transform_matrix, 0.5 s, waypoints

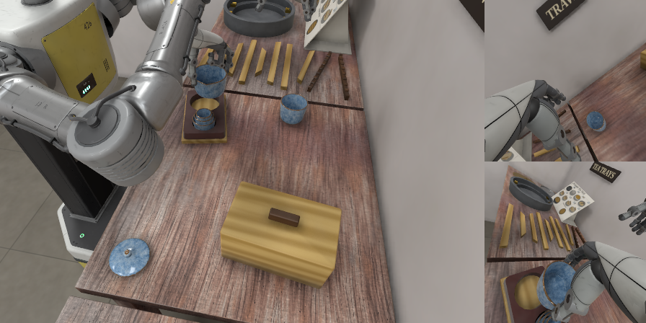R 454 51 152, 2 1 -100, 63 78 2, 88, tips 10 -1 134, 26 104 135, 7 104 135, -11 47 60. L 627 130 306, 0 0 -100, -100 0 0, 104, tips 9 10 133, 25 -112 135, 6 -113 135, -11 -113 131. Camera 682 -624 608, -12 64 -76, 98 22 3
right matrix: -0.779 0.627 0.020 0.454 0.627 0.779 0.014 0.051 -0.007 0.023 -1.000 0.152; gripper: 0.088; thumb: 0.010 -0.001 0.134; index: 0.026 0.104 0.135; middle: 0.007 0.104 0.135; ring: -0.011 0.047 0.060
left matrix: 0.000 -1.000 -0.002 0.627 -1.000 0.000 0.001 0.130 -0.001 0.002 -1.000 0.306; gripper: 0.104; thumb: 0.009 0.010 0.133; index: 0.025 -0.112 0.135; middle: 0.006 -0.113 0.135; ring: -0.011 -0.113 0.131

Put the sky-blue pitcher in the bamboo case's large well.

right matrix: -0.847 0.531 0.013 0.427 0.532 0.847 0.028 0.071 0.003 0.031 -1.000 0.105; gripper: 0.074; thumb: 0.010 0.014 0.135; index: 0.025 0.096 0.136; middle: 0.007 0.096 0.135; ring: -0.011 0.046 0.061
left matrix: 0.000 -1.000 -0.001 0.627 -1.000 0.000 0.000 0.131 0.000 0.001 -1.000 0.306
